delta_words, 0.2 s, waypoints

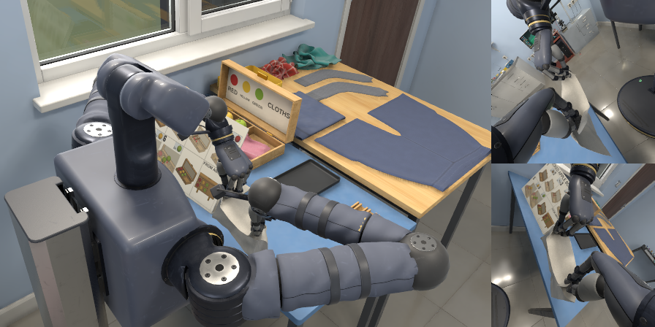R 85 817 829, -1 100 0, 16 1 99, 0, tips 13 39 125, 24 47 125, 6 50 125, -10 43 56, -22 41 51. L 14 820 959, 0 100 0, -63 0 78, 0, tips 14 -38 125, 24 -47 124, 7 -48 125, -10 -43 56, -22 -42 51. Base. Camera 1061, 4 60 80, 100 -7 0

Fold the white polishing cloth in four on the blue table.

R left 18 down 5 away 2 tipaway 0t506538480i494484492m499483490r500500500l501499501 L left 18 down 5 away 2 ccw 1t506463481i493516492m497518489r500500500l501501501
